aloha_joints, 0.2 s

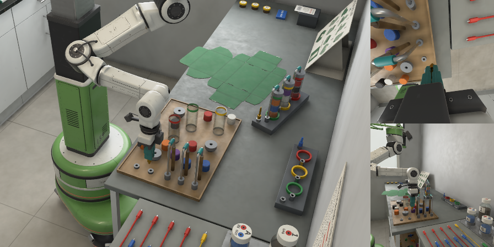R joints 141 67 -115 133 56 -89 -4, 413 -349 938, 0 0 -100, 3 -100 0, 7. Torso joints 549. Base. Camera 931 -1434 2121, -26 71 -65, 92 38 6
[2.459, 1.173, -2.011, 2.315, 0.985, -1.549, -0.073, 0.07, 0.549, 0.000, 0.000, 0.000]

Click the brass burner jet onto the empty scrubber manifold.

[2.265, 1.168, -1.876, 2.209, 1.069, -1.586, -0.049, 0.00, 0.549, 0.000, 0.000, 0.000]
